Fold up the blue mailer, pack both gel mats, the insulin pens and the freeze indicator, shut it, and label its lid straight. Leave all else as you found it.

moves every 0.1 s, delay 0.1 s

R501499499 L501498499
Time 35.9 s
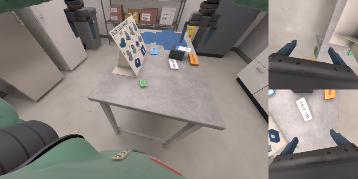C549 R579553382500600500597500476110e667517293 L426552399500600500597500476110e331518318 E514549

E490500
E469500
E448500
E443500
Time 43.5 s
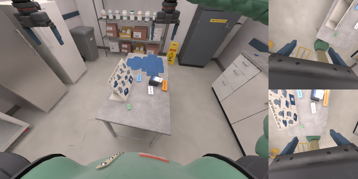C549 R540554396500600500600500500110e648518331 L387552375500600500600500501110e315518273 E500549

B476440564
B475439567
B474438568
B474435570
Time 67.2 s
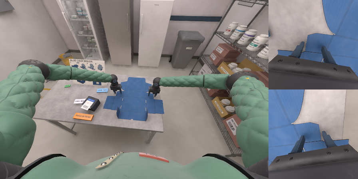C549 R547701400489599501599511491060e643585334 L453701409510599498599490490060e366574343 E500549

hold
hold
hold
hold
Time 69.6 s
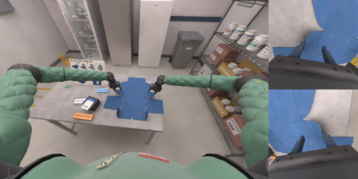C549 R543691402467594503594534491061e650585329 L457691410534594497594466492061e357576338 E500549

R501496499500500499500 L499496499500500501500e506498505
R514508497499500489500 L486508500501500511500
R515519498499500484500e481496519 L485518501502500516500
R510526498499500483500 L490525500502500517500
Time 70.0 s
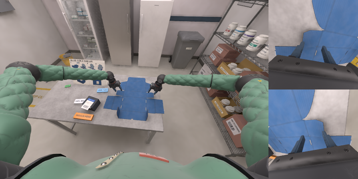C549 R546692401474596502596526491060e651584328 L455692410526596498596474492060e357573338 E500549

R504516499499500489500 L496517499501500511500
R501505498
L499498499
hold
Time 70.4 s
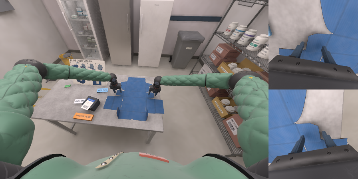C549 R547698401486599501599514491060e645583333 L453698409514599499599486491060e364572342 E500549

hold
L500499499
L500499499
L501499498
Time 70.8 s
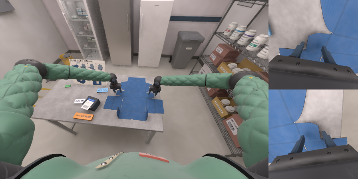C549 R547698401486599501599514491060e645583334 L454698410514599499599486491060e364573343 E500549

hold
hold
hold
R496502500 L504501499
R492502501500500501500 L509502499500500499500
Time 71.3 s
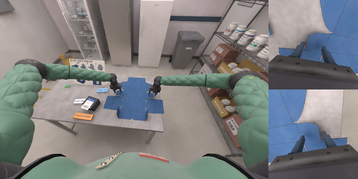C549 R547698401486599501599514491060e645583333 L454698409514599499599486491060e364573343 E500549

R486491501501500507500 L514491498500500493500
R482476501502500513500 L518476497499500487500e493506494
R472468500502499517500 L528468495499500483500e492507493
R463470501502499518500 L537470494499501482500e497514495
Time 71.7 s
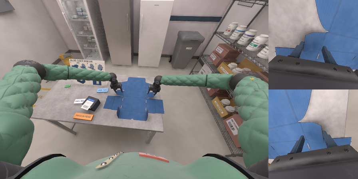C549 R544694402478598502597522491063e647584332 L457694409522598498597478492063e361573341 E500549

R457482503502500518500 L542483495498501482500e504523498
R456489505502500516500 L542489497498500484500e509524501
R458503503501500514500 L541503496499500486500e515530503
R464515501501500512500 L537515495499500487500e518537502
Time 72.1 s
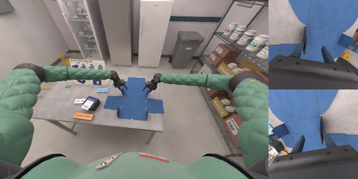C549 R527685404456590504589545492061e646587332 L474685408544590496589456492060e361578340 E500549

R475522500501500509500 L526523495499500490500e517537500
R486524499501500506500 L514525496500499494500
R494519499501500503500 L505519497
R499510498 L501509498
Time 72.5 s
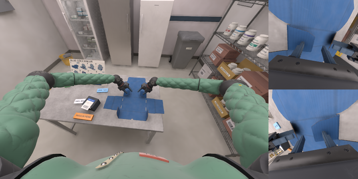C549 R515694404444583505582556493060e640598332 L486694407556583495582444493060e366590340 E500549

R503492499500500499500 L497492500500500501500
R507480498500500496500e501486506 L493480500500500504500
R514474498500500492500 L485474501501500508500
R521476497499500489500 L479476500501500511500
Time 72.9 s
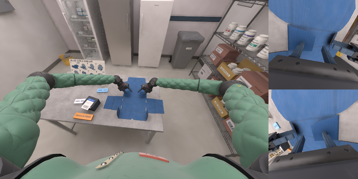C549 R516693404445584505583555493060e641596332 L485693407555584495583445493060e365588340 E500549

R529484496498500486500 L470484501502500514500e501471508
R533493492498500484500 L466493499502500516500e503473508
R523501475499500487500 L473500481501500513500e499483503
R513506460499500491500 L480506463500500509500e493492497
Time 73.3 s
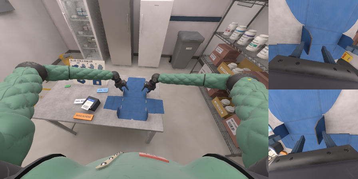C549 R528686402463593503592537492060e644585334 L473686407537593497592463492060e363574342 E500549

R520508462499500493500 L472508466500500507500e488496492
R535508473499500493500 L459508480501500507500e485498489
R544509483499500493500 L453509491501501507500e485501488
R549510488499500493500 L450511497500501507500e487502489
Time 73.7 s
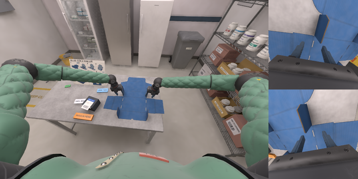C549 R536689389473596503596527491060e651582328 L463689396527596498596473492060e355569337 E500549

R549509491499500494500 L450510500500500506500e488499490
R549511491499500494500 L450511500500500506500e488499490
R544518488500500493500 L454517496501500507500e492505492
R535522487500500494500 L463522494501500506500e497508496
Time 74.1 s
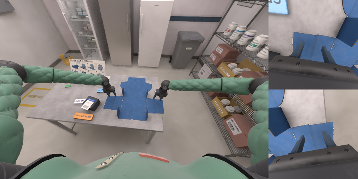C549 R560695384484599501598516491060e661579319 L438695395516599499598484491060e347567331 E500549

R521515491499500496500 L477515495500500504500e502509500
R506504497 Le504505503
L500499499
hold
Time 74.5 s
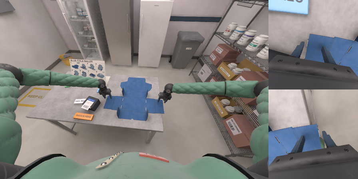C549 R570701381489599501599511491060e663580317 L428701393510599499599490491060e345569329 E500549

R500498499
hold
R500498498
R500498498 L500498499
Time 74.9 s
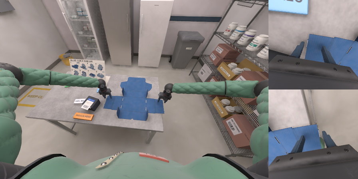C549 R570701381490599501599510491060e663580316 L428701393510599499599490491060e345569329 E500549

hold
hold
hold
R500503498 L500503498
R499507498 L501507498
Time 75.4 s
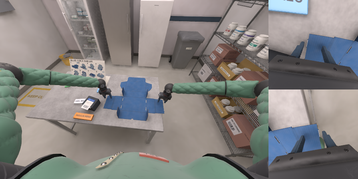C549 R570701381490599501599510491060e663580316 L428701393510599499599490491060e345569329 E500549

R495505499501499499500 L506505498500499501500
R491500500501499498500 L509500498501499502500
R493498500 L507499499
R497496500 L503497499
